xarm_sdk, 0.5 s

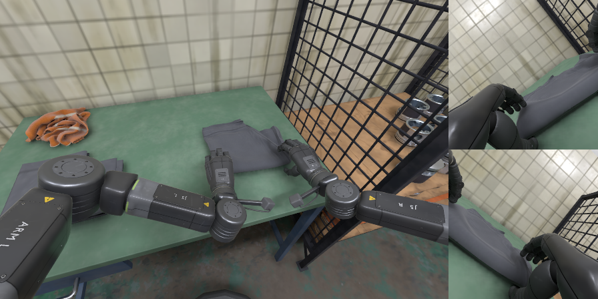R 495 -280 857, 64 10 -76, 75 12 65, 56, tips 15 11 124, 21 82 125, 4 83 125, -12 83 122, -28 85 109. L 487 -73 857, 64 -2 -77, -77 3 -64, 57, tips 15 -10 124, 21 -83 126, 4 -82 126, -12 -83 122, -28 -85 109. Base. Head -9 43. Camera 105 -15 1354, 68 -11 -73, -15 -99 1
right.set_servo_cartesian([494.7, -279.6, 856.7, 139.8, 0.1, 99.0])
right.set_gripper_position(496)
right.move_thumb(14.8, 11.4, 124.2)
right.move_index(21.0, 82.5, 125.2)
right.move_middle(3.8, 82.5, 125.2)
right.move_ring(-12.5, 83.1, 121.8)
right.move_little(-27.6, 84.8, 109.2)
left.set_servo_cartesian([487.4, -73.0, 857.1, -140.1, 0.0, -92.1])
left.set_gripper_position(508)
left.move_thumb(15.0, -10.1, 123.9)
left.move_index(21.1, -82.5, 125.8)
left.move_middle(4.2, -82.4, 125.5)
left.move_ring(-12.1, -83.4, 121.6)
left.move_little(-27.8, -84.9, 108.9)
base.move(0.0, 0.0, 0.0)
head.move(-8.5, 42.9)

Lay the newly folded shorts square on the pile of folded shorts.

right.set_servo_cartesian([504.5, -279.3, 856.5, 139.8, 0.1, 99.0])
right.set_gripper_position(501)
right.move_thumb(15.0, 11.6, 124.2)
right.move_index(21.0, 82.6, 125.3)
right.move_middle(3.8, 82.4, 125.1)
right.move_ring(-12.5, 82.9, 121.8)
right.move_little(-27.5, 85.3, 109.3)
left.set_servo_cartesian([497.1, -72.0, 856.6, -140.0, 0.0, -92.0])
left.set_gripper_position(520)
left.move_thumb(14.9, -9.2, 125.4)
left.move_index(21.1, -82.7, 125.8)
left.move_middle(4.2, -83.0, 125.4)
left.move_ring(-12.2, -83.4, 121.6)
left.move_little(-27.7, -84.7, 109.7)
base.move(-0.1, -0.1, 0.0)
head.move(-8.4, 42.9)
